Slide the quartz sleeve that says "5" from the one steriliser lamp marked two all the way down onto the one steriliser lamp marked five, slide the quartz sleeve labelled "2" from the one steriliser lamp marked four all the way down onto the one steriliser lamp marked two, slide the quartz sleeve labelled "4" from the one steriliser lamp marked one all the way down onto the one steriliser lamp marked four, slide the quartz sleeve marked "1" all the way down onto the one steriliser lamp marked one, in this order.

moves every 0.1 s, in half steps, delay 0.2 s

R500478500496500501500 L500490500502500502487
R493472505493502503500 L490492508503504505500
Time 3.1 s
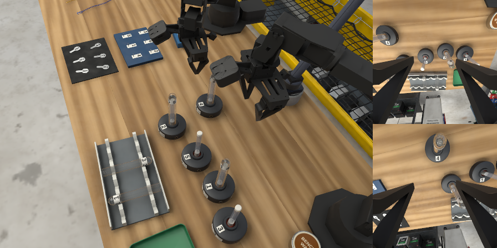C554 R510648406500600502529502404066 L543632354501600499529499404066

R482462511491504502500 L474496519506510509481
R458462518491510502500 L446504538511524516500
R431458529489516504500 L415512559515536525500
R403456540489522504500 L392518573518546532500
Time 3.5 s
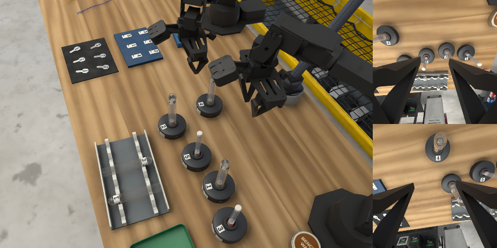C554 R510648407500600502529502404066 L542632355501600499527499404044

R380456550491528504500 L378522580519552536500
R367462557493530503500 L369524585519556540500
R363470565493532503500 L365522586516556544500
R373492565498532502500 L363524583515554548500
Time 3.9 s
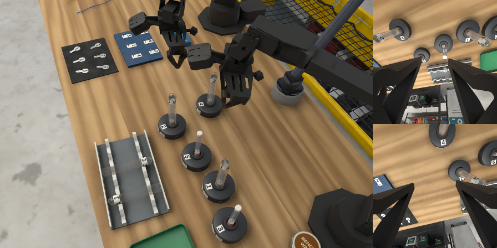C554 R495646412500600500518500402066 L525637366487599510498510400042

R390500560498528500500 L366524582513552549500
R417502547498522500500 L382526573509546547500
R442496536498516502500 L401526558506536540500
R467488524 L433524540505524527500
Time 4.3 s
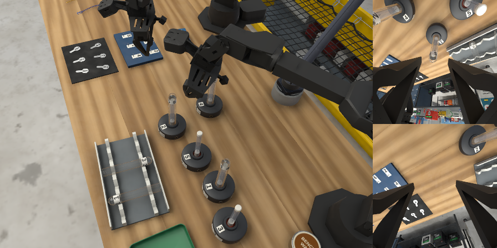C554 R475647423500600501500501400066 L505644379470593523464511407042

L463522523
R495486505 L482512509503506507500
hold
hold
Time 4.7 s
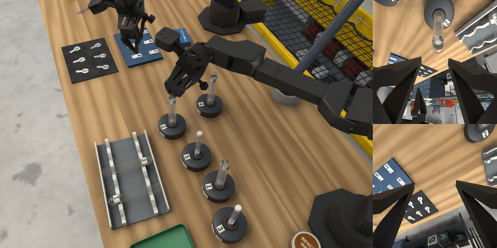C554 R469648426501600501495501400066 L495651386462588529450507413042

hold
R500474502
L496490497501498504500
L495494495
L491510492
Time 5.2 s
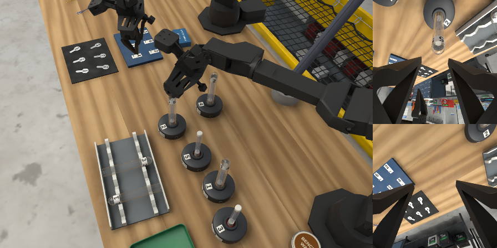C554 R469649426501600502495502400066 L495652386462588529450507414042

L490526490501498504500
L490540490
L493548493499498504500
L496548497
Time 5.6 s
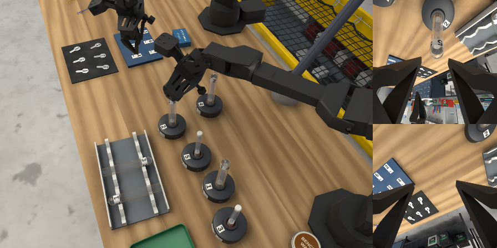C554 R469649426501600502495502400066 L495655385462588529450506414042

L498546500502500502496
L500540502502500502500
L500532502502500502491
L498518502
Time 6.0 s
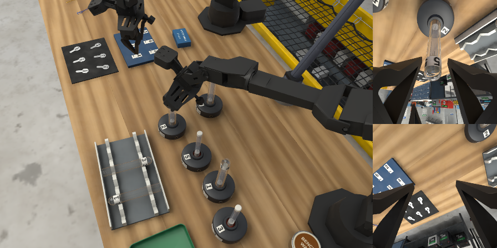C554 R469649426501600502495502400066 L494665384461588528451506413038

hold
L497492504
L497482504503500505500
L497480504503500505487
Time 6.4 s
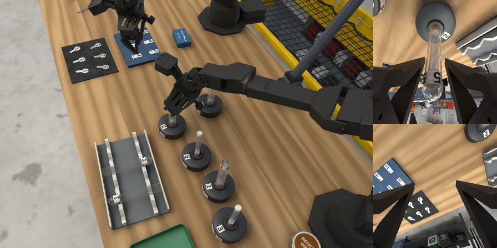C554 R469649426501600502495502400066 L494669384461588528451506413031

hold
hold
L498480502503500505493
hold
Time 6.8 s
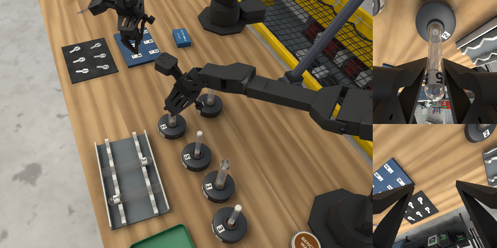C554 R469649426501600502495502400066 L494669384461588528451506413022

hold
L497460504505500507500
L495438503506500509500
L497418504
L497394504
L499370504506502509500
L501356504
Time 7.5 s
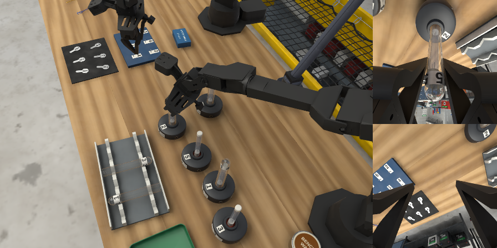C554 R469649426501600502495502400066 L494668384461588528451506413022

L504348503
L504346503
L501362504504502509500
L502378502503502507500
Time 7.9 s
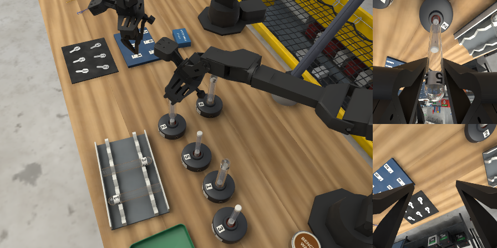C554 R469649426501600502495502400066 L494655384461588528450506413022

L507374495505502507500
L515374485504500509500
L527398465505496507500
L541420439505492507500
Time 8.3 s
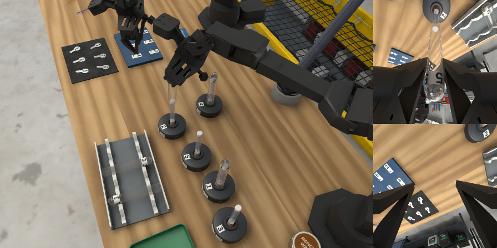C554 R469649426501600502495502400066 L495639384461588529450506414022

L554436411505488507500
L566458393503484507500
L572470390503484507500
L573478398503486507500
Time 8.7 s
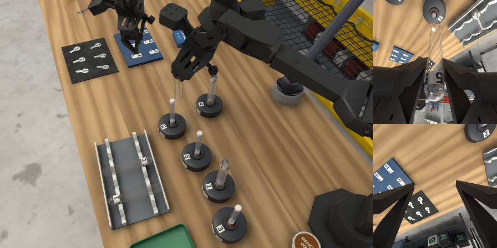C554 R469649426501600502495502400066 L500631378461588528451506413022

L561484418503490507500
L544490439503492507500
L526492462
L514492480
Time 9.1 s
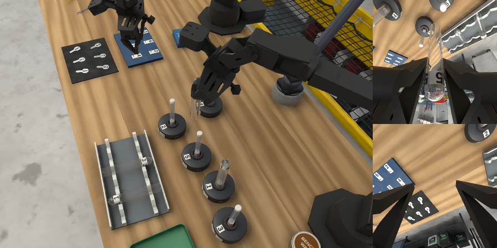C554 R469649427501600502495502400066 L510631362459588525458506409022

hold
hold
hold
hold
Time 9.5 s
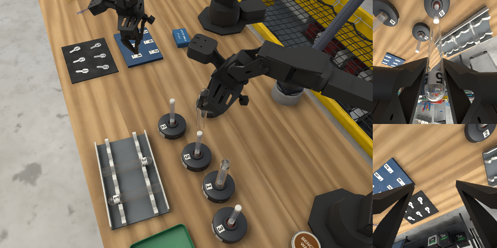C554 R469649426501600502495502400066 L513633358458588524460506408022

L503480496
L504486499
L504498499502500509500
L505506497
L504514499
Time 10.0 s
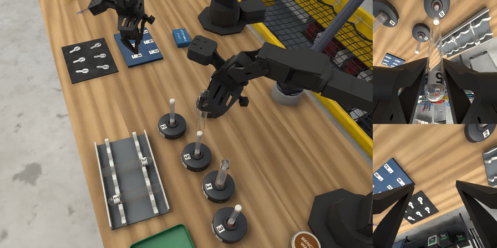C554 R469649426501600502495502400066 L513634358458588524460506408022

L504520499
L502534500501498506500
L500550498499498504500
L500560500
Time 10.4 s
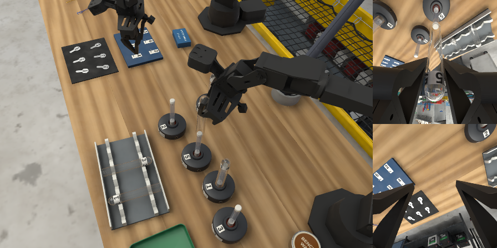C554 R469649426501600502495502400066 L514640357458588523460505408022

L498570500
L498578500
L498576500
L498570500502498502500
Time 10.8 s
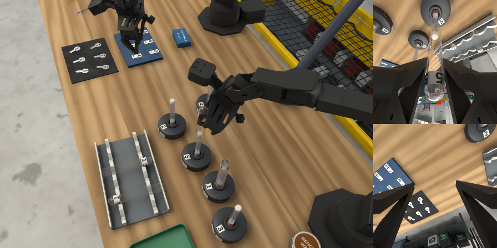C554 R469649426501600502495502400066 L514650357457587522461504408022

L498558500
L498540500
L498524502
hold
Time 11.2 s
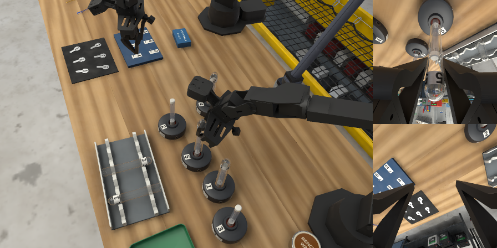C554 R469649426501600501495502400066 L514662357457587522462504408022

hold
hold
hold
L493488503501500504500
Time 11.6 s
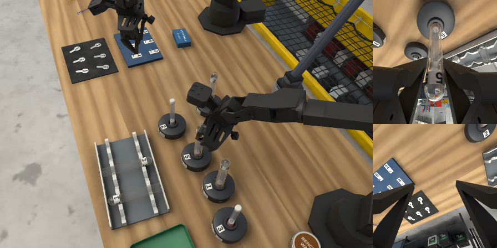C554 R469649426501600501495502400066 L514666357457587522462505408022

L491482506503500505500
L487482506
L486484508503500507500
L484484507
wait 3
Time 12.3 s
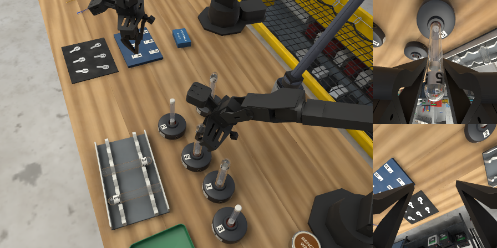C554 R469649426501600501495502400066 L513666357456587522462505408022

L493490503501500504500
L498496500
L500506500502500502500
L502514498
L500514498
L498510498
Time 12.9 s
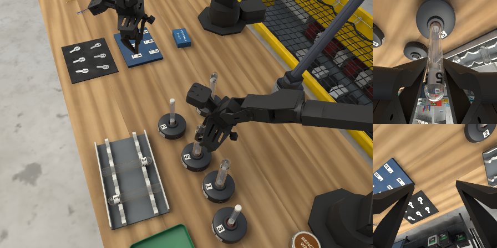C554 R469649427501600501495502400066 L513667357456587522462504408022

hold
hold
hold
L496498497500498500520
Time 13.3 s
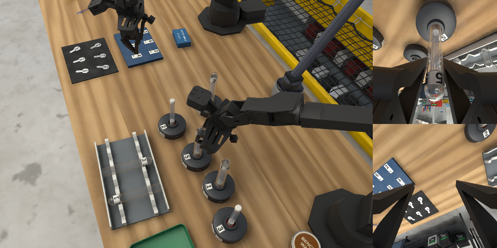C554 R469649427501600501495502400066 L514669357456587522462504408022

hold
hold
hold
L496494499
hold
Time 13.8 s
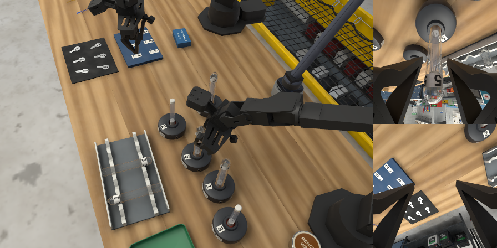C554 R469649427501600501495502400066 L514670357456587522462505408042

hold
hold
hold
hold
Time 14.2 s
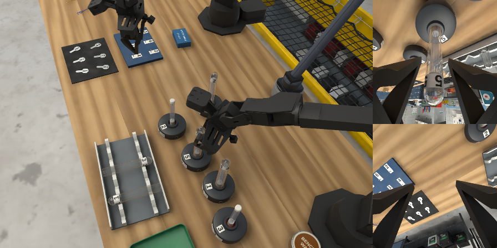C554 R469649427501600501495502400066 L514670357457587522462504407042

hold
hold
hold
hold
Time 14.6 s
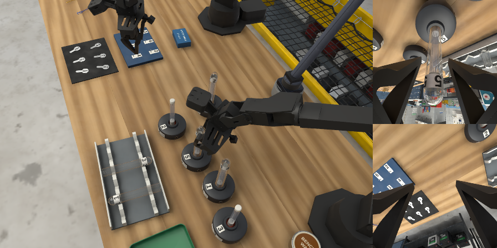C554 R469649427501600501495502400066 L514670357457587522462504407042

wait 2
L494470501503500507500
L494446501504500509500
L493422503
L491398502506502509500
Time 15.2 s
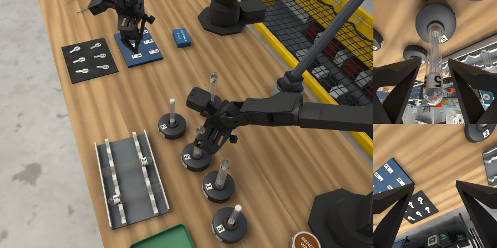C554 R469649427501600501495502400066 L514670357457587522462504407042

L491386504
L495384505504502509500
L497386516504504509500
L500394531504508509500
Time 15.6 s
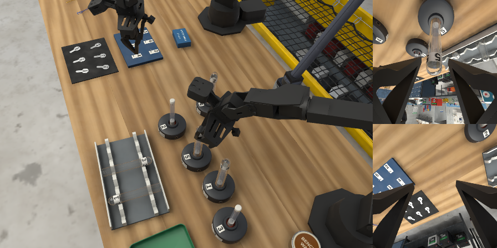C554 R469649427501600501495502400066 L514660357456587523461505408042

L502416564503514505500
L506442595502522502500
L512464625502528500500
L519480642502532500500
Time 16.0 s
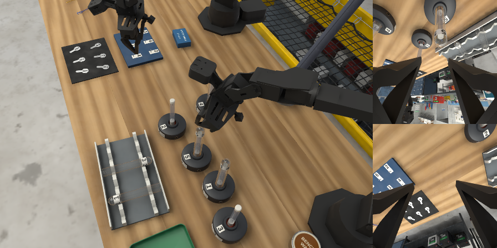C554 R469649427501600501495502400066 L514648362456586525457505410042

L526482650504532501500
L532484649504532501500
L537486644502532500500
L541488634502530502500
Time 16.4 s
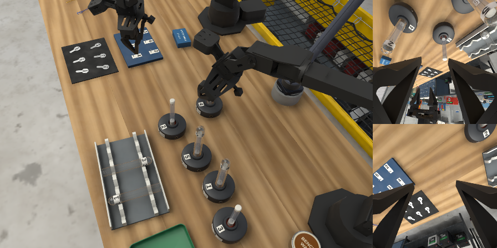C554 R469649427501600501495502400066 L517647383463587532443506418042

L537494613504524503500
L529498589506518503500
L518508554504510503500
L507512526502504502500
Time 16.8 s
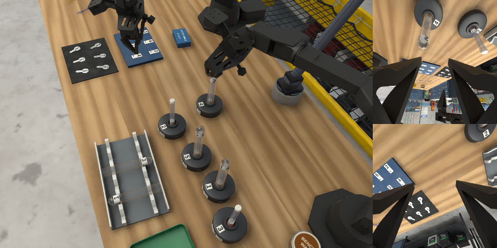C554 R469649427501600501495502400066 L524648403469588537431506428042

L502506511502502502500
hold
hold
hold
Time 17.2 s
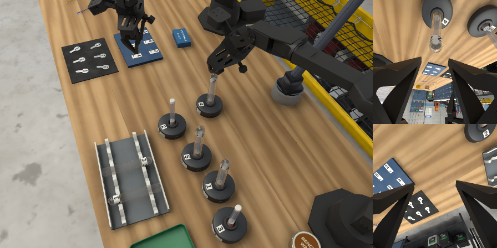C554 R469649427501600501495502400066 L526651407470588538429506430042

L500500500
L498508500500500502500
L495522503
L495532505
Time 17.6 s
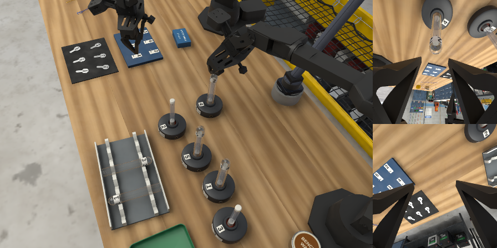C554 R469649427501600501495502400066 L526652407470588537429506430042

L495542505502498502500
L496546501
L498548502
L497548504502500502496
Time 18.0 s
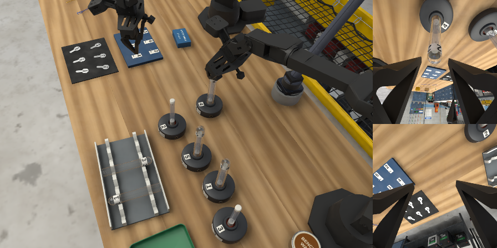C554 R469649427501600501495502400066 L525658407470588537430505429042

L497542504
L498534502502500502493
L500520502
hold
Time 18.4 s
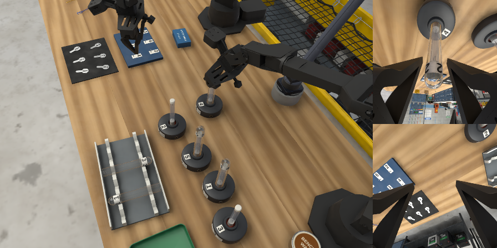C554 R469649427501600501495502400066 L525667407470588536430505429034

L499494504
L499486504504500503500
L499484504504500503487
hold
